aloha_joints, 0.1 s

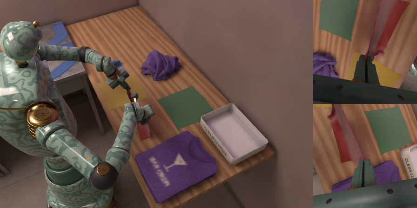R joints 81 70 -82 123 90 -65 -12, 472 -240 1014, 42 35 -84, 91 -15 40, 2. L joints 65 11 -65 110 88 -132 38, 463 -11 1012, 42 -12 -90, -91 -7 -42, 2. Torso joints 357. Base. Camera 207 -928 1984, 27 59 -77, 89 -45 -3
[1.138, 0.200, -1.138, 1.922, 1.535, -2.300, 0.664, 0.02, 1.407, 1.221, -1.430, 2.154, 1.578, -1.136, -0.208, 0.02, 0.357, 0.000, 0.000, 0.000]

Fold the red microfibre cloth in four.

[1.113, 0.189, -1.109, 1.836, 1.484, -2.230, 0.550, 0.04, 1.402, 1.162, -1.438, 2.064, 1.609, -1.153, -0.254, 0.04, 0.357, 0.000, 0.000, 0.000]
